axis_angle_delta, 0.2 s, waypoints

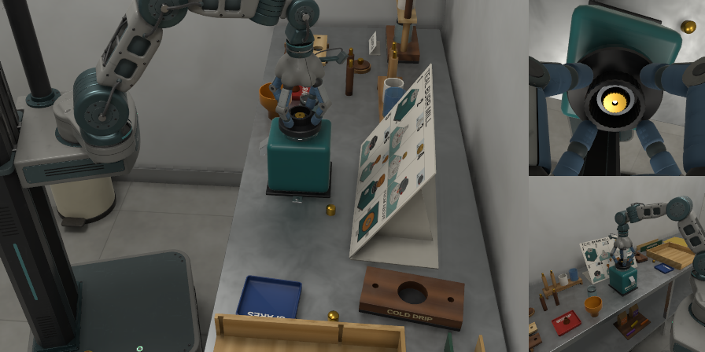R 563 -125 205, 0 0 -100, -73 -69 0, 66, tips 0 -43 156, 42 0 157, 0 42 157, -43 0 157. Base. Camera 288 -1358 1057, 11 76 -64, 98 -17 -3

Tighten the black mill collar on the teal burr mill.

position: 0.1 0.1 0.0; rotation: 0.00 0.00 1.00 27.5; gripper: 6.8; thumb: 0.0 -0.1 0.1; index: 0.1 0.0 0.0; middle: 0.0 0.1 0.1; ring: -0.1 0.0 0.1
base: 0.0 0.0 0.0
